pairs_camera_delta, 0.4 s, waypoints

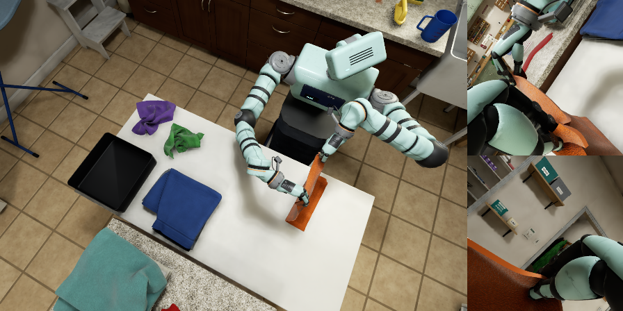R 244 159 910, 53 65 55, 61 16 -78, 0, tips 13 36 105, 18 44 106, 3 42 106. L 328 5 970, 0 48 88, 60 -70 38, 0, tips 11 -29 105, 18 -41 105, 3 -44 105. Base. Camera 2014, 1 -37 -93

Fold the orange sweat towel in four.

R: position x=-51 y=-3 z=+58 rotation rx=+1.6 ry=-2.7 rz=-0.7 thumb thumb_x=+6 thumb_y=+44 thumb_z=-27 index index_x=-3 index_y=-27 index_z=-16 middle middle_x=+2 middle_y=-16 middle_z=-10 | L: position x=-50 y=-2 z=+59 rotation rx=+0.9 ry=-0.2 rz=+2.0 thumb thumb_x=+7 thumb_y=-38 thumb_z=-23 index index_x=-4 index_y=+27 index_z=-17 middle middle_x=+1 middle_y=+12 middle_z=-7 | base forward=+0 left=+0 turn_left=+0.0
